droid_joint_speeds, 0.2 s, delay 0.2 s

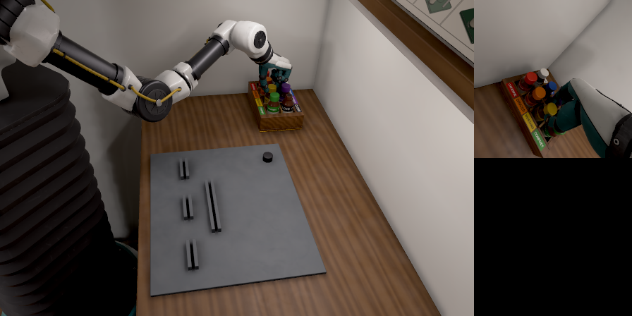R joints 34 19 73 7 -69 12, 606 -412 111, 3 -3 -100, 95 -31 4, 14, tips 15 27 124, 15 67 125, 7 45 62, -10 42 56, -22 42 51. Torso joints 446. Base. Camera -311 -866 735, 63 39 -67, 55 -84 3

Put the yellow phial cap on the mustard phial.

[-0.18, 0.06, 0.42, 0.07, -0.29, 0.09, 0.79, 0.000, -0.005, 0.000, 0.000, 0.005, 0.000, 0.000, -0.006, 0.021, 0.003, -0.011, 0.014, 0.001, -0.010, 0.010, 0.000, 0.000, 0.000, 0.00]
